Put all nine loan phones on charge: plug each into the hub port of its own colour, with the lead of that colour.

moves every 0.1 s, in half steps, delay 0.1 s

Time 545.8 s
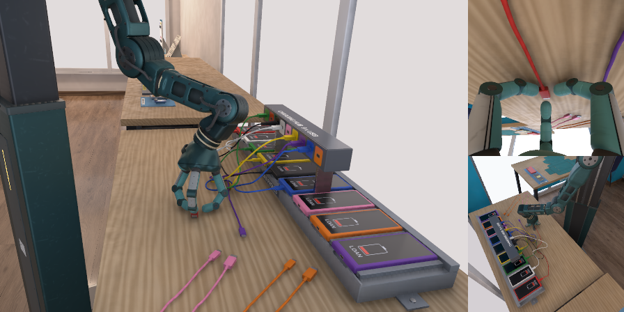C521 R488597425495592460580480443028t500478636i519511636m481511637e451519469

hold
hold
R500500500500490500500
R497500499500482500500
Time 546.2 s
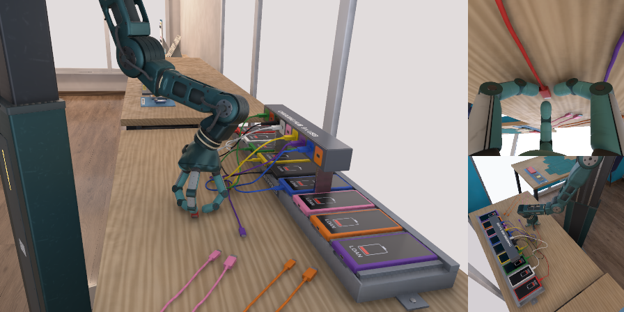C521 R488597425494591460580480444028t500478636i519511636m481511637e450519469

R497500499500474500500
R495500498500470500500
R497500497500474500500
R497500497500482500500
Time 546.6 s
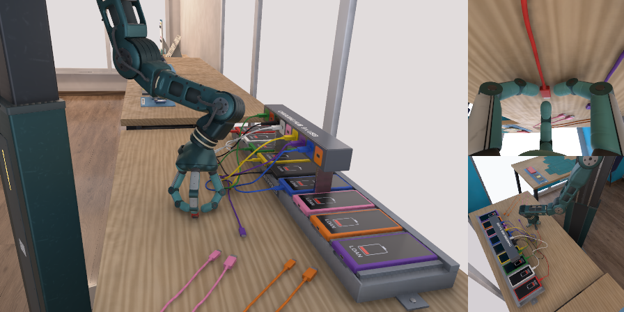C521 R487597424502591459589480460028t500478636i519511636m481511637e446521471

hold
R500500500
R500500500500500500500
hold
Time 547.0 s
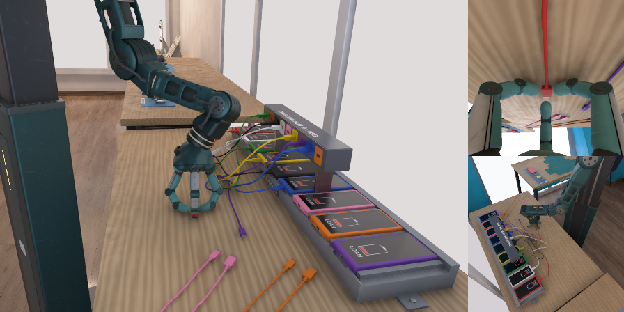C521 R487597424505591460591480465028t500478636i519511636m481511637e446521472

R500500500
Rt500503500i498499500m503498500
R503502501502498499500t500505500i496498500m505497500
R505504502
R503502501503498501500t500504500i496497500m505497500
Rt500504500i496498500m505497500
